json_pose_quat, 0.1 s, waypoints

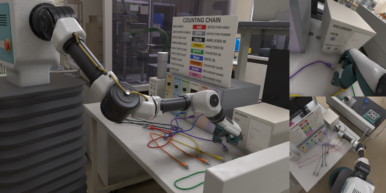R 465 -598 839, 16 14 -98, 67 -74 0, 16, tips 17 25 106, 17 69 107, 6 44 74, -10 40 66, -21 39 60. Base. Camera -395 -961 1266, 70 66 -27, 69 -72 3
{"arm": {"position": [0.465, -0.598, 0.839], "rotation": [0.035, -0.927, -0.360, -0.098], "gripper": 0.016, "thumb": [0.017, 0.025, 0.106], "index": [0.017, 0.069, 0.107], "middle": [0.006, 0.044, 0.074], "ring": [-0.010, 0.040, 0.066], "little": [-0.021, 0.039, 0.060]}, "base": [0.000, 0.000, 0.000]}

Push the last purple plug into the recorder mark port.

{"arm": {"position": [0.477, -0.597, 0.830], "rotation": [0.036, -0.930, -0.351, -0.100], "middle": [0.006, 0.044, 0.073], "ring": [-0.010, 0.040, 0.065]}}
